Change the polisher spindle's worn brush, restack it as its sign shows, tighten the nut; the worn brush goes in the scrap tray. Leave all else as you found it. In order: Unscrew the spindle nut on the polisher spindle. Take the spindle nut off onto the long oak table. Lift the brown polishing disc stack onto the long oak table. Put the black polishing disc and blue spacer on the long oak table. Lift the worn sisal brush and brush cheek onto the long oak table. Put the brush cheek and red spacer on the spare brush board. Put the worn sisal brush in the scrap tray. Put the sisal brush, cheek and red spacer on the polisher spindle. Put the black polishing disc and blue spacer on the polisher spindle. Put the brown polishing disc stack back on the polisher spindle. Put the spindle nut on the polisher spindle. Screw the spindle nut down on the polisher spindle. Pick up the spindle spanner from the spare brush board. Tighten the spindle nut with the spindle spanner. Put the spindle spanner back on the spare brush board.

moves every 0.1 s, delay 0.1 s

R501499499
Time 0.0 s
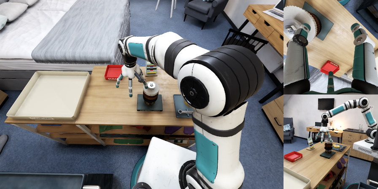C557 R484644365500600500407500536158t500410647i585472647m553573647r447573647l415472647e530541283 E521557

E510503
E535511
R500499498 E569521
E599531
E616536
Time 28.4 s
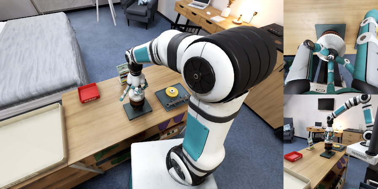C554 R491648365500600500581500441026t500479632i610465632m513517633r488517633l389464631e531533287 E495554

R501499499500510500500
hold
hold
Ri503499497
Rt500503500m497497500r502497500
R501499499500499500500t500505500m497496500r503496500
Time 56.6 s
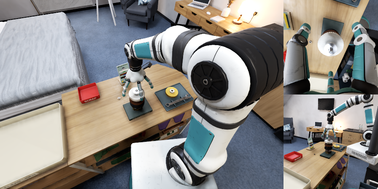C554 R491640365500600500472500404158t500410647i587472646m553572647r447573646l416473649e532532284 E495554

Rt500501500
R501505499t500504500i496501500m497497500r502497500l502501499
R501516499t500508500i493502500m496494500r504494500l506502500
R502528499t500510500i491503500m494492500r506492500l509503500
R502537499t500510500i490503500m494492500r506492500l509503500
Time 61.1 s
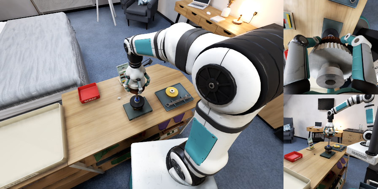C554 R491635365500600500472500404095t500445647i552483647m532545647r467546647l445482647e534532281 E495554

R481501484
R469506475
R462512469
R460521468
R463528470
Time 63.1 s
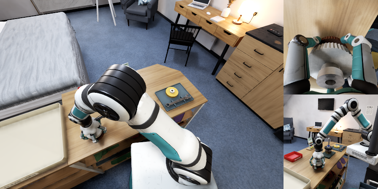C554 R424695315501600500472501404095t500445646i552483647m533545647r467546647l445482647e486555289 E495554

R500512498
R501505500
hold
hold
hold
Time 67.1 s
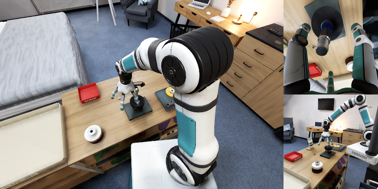C554 R477661363494600497422493438158t500410647i586472647m553572647r447573647l414472647e524537295 E495554

R553498516499513500500
R546507511499511500500
R537517507499508500500
R524522504499505499500
R513521502500503499500
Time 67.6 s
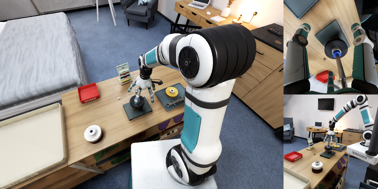C554 R502663371492600496411491456158t500410647i586472647m553572647r447573647l414472647e531537298 E495554

R505513500
hold
hold
hold
hold
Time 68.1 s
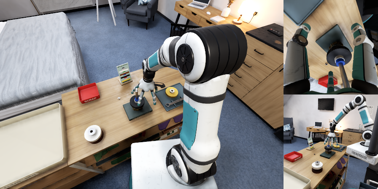C554 R505669372493600496409492459158t500410647i586472647m553572647r447573647l414472647e531538301 E495554

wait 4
Rt500503500i509497494m506509494r494508495l489496494
Rt500523506i511496493l487496493
Rt500527507i513496493m506508495r495508495l487496493
Rt500527505i514495491l489496492
Rt500528502i512496491r499502498l491497493
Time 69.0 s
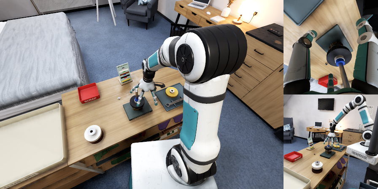C554 R505669372493600496409492459158t500433653i598468640m559581642r441581642l401468640e531538301 E495554

Rt500528500i509497493l492497493
Rt500527497i508497493l491497492
Rt500527495l494498495
Rt500526493i503499497
Rt500525491
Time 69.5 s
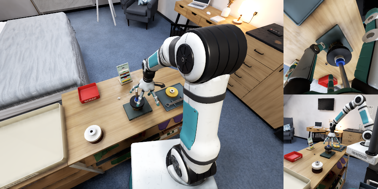C554 R505669372493600496409492459135t500477650i611464630m560582641r441582641l389464630e531538301 E495554

Rt500519492
Rt500510496
R501501499
R501508499500500501500
R501515499500499501500
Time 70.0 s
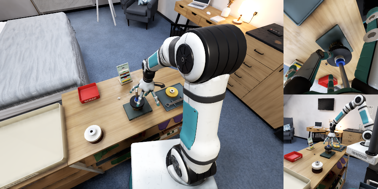C554 R505670372492600497409492459120t500499643i612464629m560582641r441582641l388464629e531538301 E495554

R501518499
R501518499
R501515499
R501511499
R501505499
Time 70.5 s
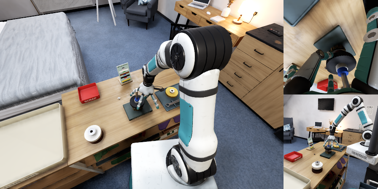C554 R505679371492600496410491458120t500499643i612464629m560582641r441582641l388464629e530541307 E495554

hold
hold
hold
Rt500507494m495493504r506491505
Rm492489506r508489506
Rm492489506r508489506
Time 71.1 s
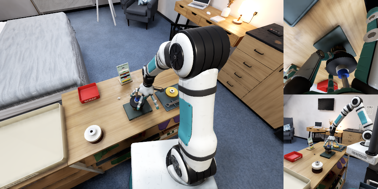C554 R505680371492600496410491458115t500502639i612464629m557579643r444578643l388464629e529542308 E495554

Rt500504497m492489505r508489505
Rm491489505r509489505
Rt500505498
Rt500505499m491492504r508491504
hold
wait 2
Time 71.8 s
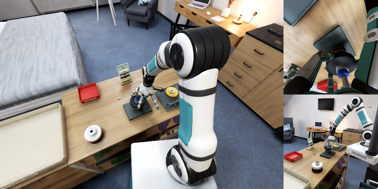C554 R505680372492600496410491458109t500504641i612464629m555575645r445574645l388464629e529542308 E495554

R501492499
R501482499
R502467499
R502456499
R502449500
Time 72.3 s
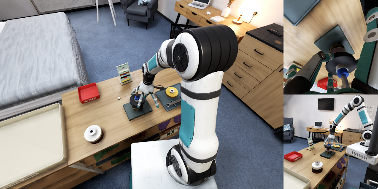C554 R505673371492600496410491458109t500503641i612464629m555575645r444573645l388464629e531539303 E495554

R501446500
R501445500
R502448500
R502458499
R501470499
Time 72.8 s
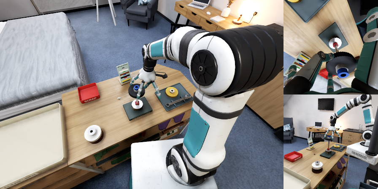C554 R505646372492600497410491458108t500503641i612464629m555574645r444573645l388464629e535533288 E495554

R500483500
hold
hold
hold
hold
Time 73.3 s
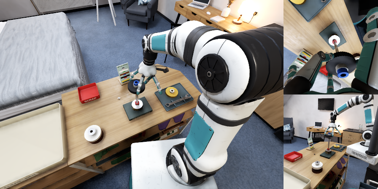C554 R505638372492600496410491458108t500503642i612464629m555574645r445572645l388464629e536532285 E495554

R492498495500502501500
R480497492500504500500
R466499488500507500500
R458504486500508500500
R460510486500508500500
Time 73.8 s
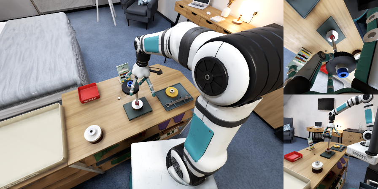C554 R494638368492600497407491465108t500503642i612464629m555574645r445572645l388464629e534532285 E495554

R468513488500506500500
R478513491500505500500
R483512493500504501500
R480520493500504501500
R475530491500505500500
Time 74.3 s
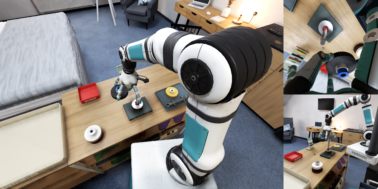C554 R479645364493600498404492475108t500503642i612464629m555574645r445572645l388464629e529534287 E495554

R473538490500505500500
R476543491500505501500
R479546492500504501500
R481547492500504501500
R481547493501504500500
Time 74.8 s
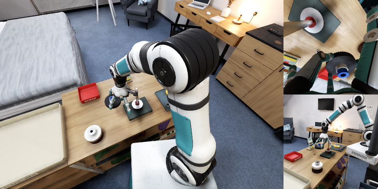C554 R465668360493600498402493483108t500503642i612464629m555574645r445572645l388464629e518539297 E495554

R481547493501504500500
R481547493500503501500
R483546493500503501500
R487540494501503501500
R491531496
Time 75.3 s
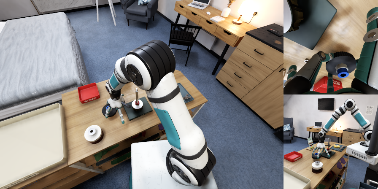C554 R455694356494600499401494490108t500503642i612464629m555574645r445572645l388464629e504551308 E495554

R496520498500501501500
R500513499
hold
R501500499
hold
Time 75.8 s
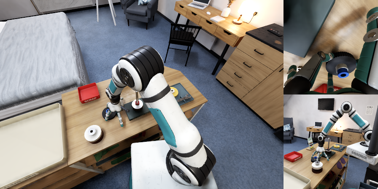C554 R453702356493600499401493491108t500503641i612464629m555574645r445572645l388464629e499557312 E495554

hold
Rt500498501m504506496r496506496
Rt500497502m506509494r493509494
Rt500496503m507510494r493510494
Rt500496502m505507495r495508494
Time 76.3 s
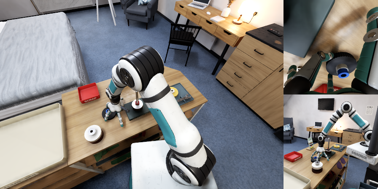C554 R453703356493600499401493491116t500501643i612464629m559580642r440578642l388464629e499557312 E495554

Rt500495502m501502499r500503499
Rt500495502m499499501r502500501
Rt500496502m498498502
Rt500497501r502499502
hold
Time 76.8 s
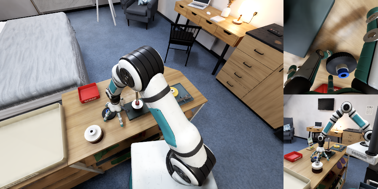C554 R453703356493600499401493491124t500494646i612464629m560583640r439583640l388464629e499557312 E495554

hold
R502487500
R503474502
R508460508500498500500
R512452514500497501500
R515448519500496502500
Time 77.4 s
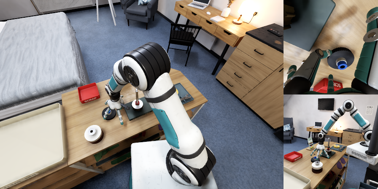C554 R455693357493600499401493490124t500493646i612464629m560582641r440582641l388464629e503552309 E495554

R517449520499496502500
R520450520499495501500
R524452521499494502500
R530456521499493503500
R535462520499493503500
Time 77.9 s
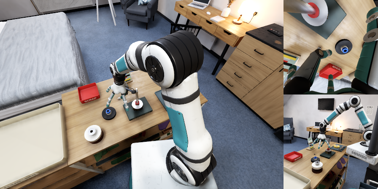C554 R464666368489599497402489482124t500493646i612464629m560582641r440582641l388464629e517542303 E495554

R536473515499493503500
R534484510499493502500
R528494504499494502500
R525501500500495502500
R532507494500495502500
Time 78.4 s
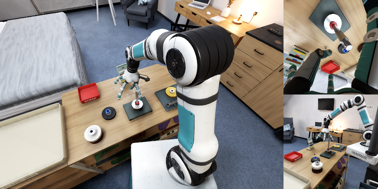C554 R481654375484599494406483470124t500493646i612464629m560582641r440582641l388464629e526539300 E495554

R541512490499493503500
R539515489499494503500
R530518490500495502500
R519520492
R511523494500498500500
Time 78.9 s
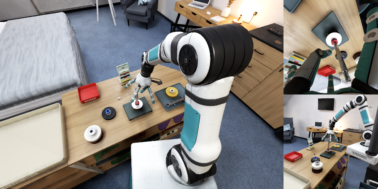C554 R498661371480598491411478460124t500493646i612464629m560582641r440582641l388464629e532537299 E495554

R506533497
R504543498
R502540499
R501528499
R501514498
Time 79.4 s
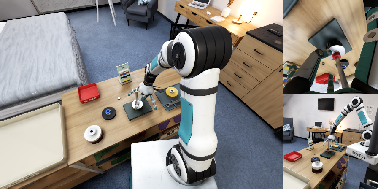C554 R501680370480598490412478459124t500493646i612464629m560582641r440582641l388464629e530543309 E495554

hold
hold
hold
hold
hold
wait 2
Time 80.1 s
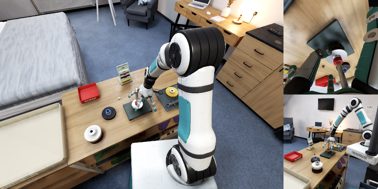C554 R501683370480598491411478459124t500493646i612464629m560582641r440582641l388464629e530544312 E495554

hold
R501508500
R501517500
R501522499
R501521499500501501500
R501518499
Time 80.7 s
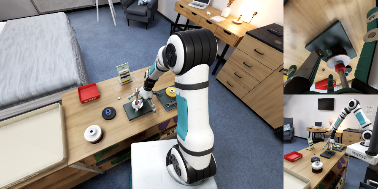C554 R501691370480598491411478459124t500493646i612464629m560582641r440582641l388464629e529547316 E495554

R502513499
R501506499
hold
hold
hold
Rt500513491m494492505r506492505
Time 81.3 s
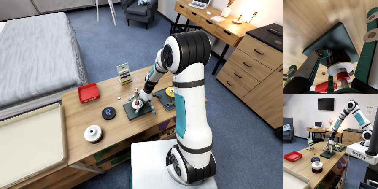C554 R501696370480597491411478460124t500493646i612464629m560582641r440582641l388464629e528550320 E495554

Rm492489506r508489506
Rm492489506r508489506
Rt500509493m492489505r508489505
Rt500511490m491489504r508489504
Rt500512490m491489504r508488504
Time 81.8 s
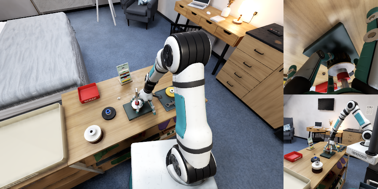C554 R501696370480597491411478460098t500503639i612464629m550568648r450568648l388464629e528550320 E495554

Rt500511492m491488503r509488503
Rt500509494m492488502r509488502
Rt500508496m492488502r509489502
Rt500507497m491489502r510489502
Rt500506496m490490501r511490501
